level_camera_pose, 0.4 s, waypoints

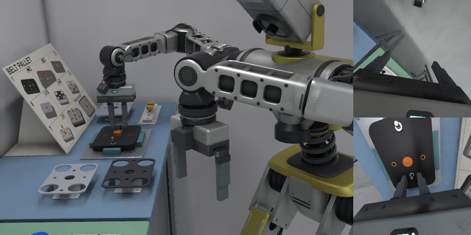R -204 468 1375, 0 100 0, -100 0 8, 26. L 24 391 788, 0 100 0, 59 0 -81, 110. Base. Camera 1373, -2 32 95, 100 5 0
R449617594500600500400500508026 L506598447500600500559500419110 B500500500

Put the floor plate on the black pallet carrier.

R448610607500600500400500508055
